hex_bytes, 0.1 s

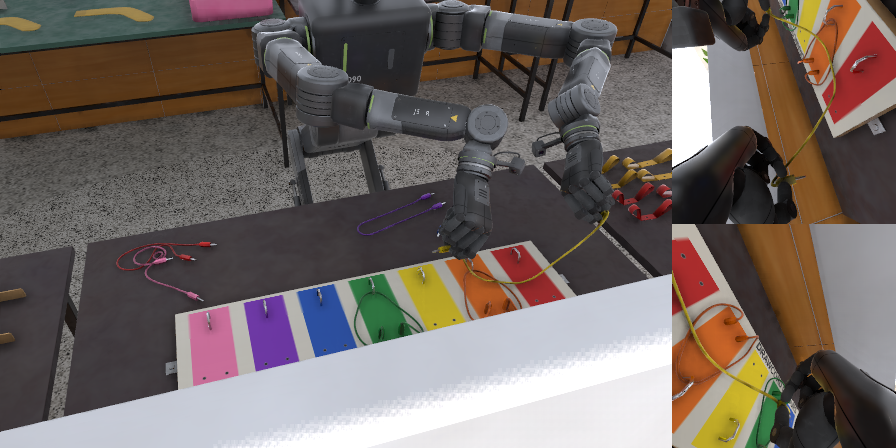R 186 632 666, -54 83 -14, 25 0 -97, 1, tips 17 34 107, 19 55 108, 7 45 63, -10 43 56, -22 42 51. L 468 594 704, 55 57 -61, 73 2 68, 1, tips 17 -35 106, 18 -56 109, 7 -45 63, -10 -43 56, -22 -42 51. Base. Camera 748, -1 65 76, 100 1 0

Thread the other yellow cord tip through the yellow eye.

8967F18A7800800800FEA80080080080080080080080080080080080080080080085E7B984B8207BF82BFF8800800800800800800800800800800800800800800800800800800
